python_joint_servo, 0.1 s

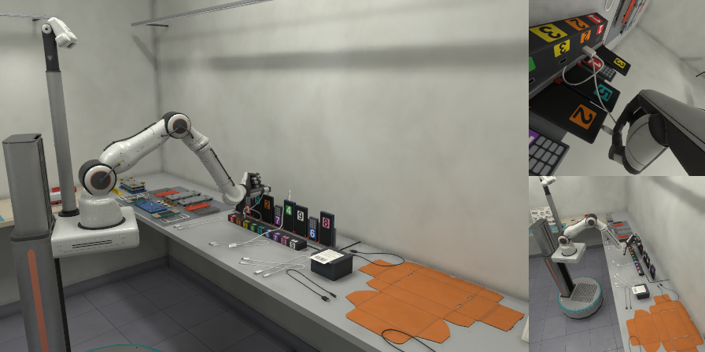R joints -11 55 94 -17 -75 -47, 844 273 976, 99 13 -5, -13 99 4, 0, tips 23 56 155, 27 74 157, 10 64 89, -15 61 80, -31 59 72. Torso joints 577. Base. Camera 106 -1652 1538, 34 91 -24, 94 -35 -1
arm.servo_j([-0.189, 0.956, 1.640, -0.301, -1.311, -0.812])
arm.gripper.move(0.000)
arm.move_thumb(0.023, 0.056, 0.155)
arm.move_index(0.027, 0.074, 0.157)
arm.move_middle(0.010, 0.064, 0.089)
arm.move_ring(-0.015, 0.061, 0.080)
arm.move_little(-0.031, 0.059, 0.072)
torso.move(0.577)
base.move(0.000, 0.000, 0.000)

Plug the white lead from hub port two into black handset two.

arm.servo_j([-0.189, 0.956, 1.643, -0.301, -1.310, -0.814])
arm.move_thumb(0.025, 0.066, 0.150)
arm.move_index(0.028, 0.065, 0.152)
arm.move_middle(0.009, 0.064, 0.088)
arm.move_ring(-0.015, 0.061, 0.079)
